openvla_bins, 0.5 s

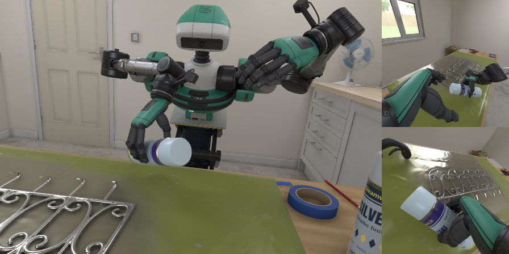R -86 65 638, 18 97 19, -76 26 -60, 57, tips 9 10 124, 21 82 125, 4 83 125, -12 84 121, -28 82 109. L 137 -108 564, -62 62 48, 62 1 79, 90, tips 15 6 124, 21 -99 126, 4 -100 125, -13 -99 122, -28 -99 105. Camera 341, 7 -96 -28

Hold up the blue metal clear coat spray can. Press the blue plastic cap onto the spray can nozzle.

119 162 127 168 145 168 113 127 127 128 128 128 128 128 128 128 129 128 128 129 127 128 128 128 128 128 128 128 241 128 128 128 128 128 128 128 128 128 128 128 128 128 128 128
